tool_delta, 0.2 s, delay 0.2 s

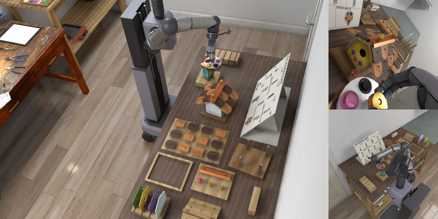R 101 1332 1439, 0 100 0, -32 0 -95, 20, tips 12 23 104, 20 55 105, 5 56 105, -8 35 47. Base. Camera 1527, -10 77 63, 99 13 0

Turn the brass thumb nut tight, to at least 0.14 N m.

R499499499499500571485t501513497i499496499m500491497r499501499 B500500500
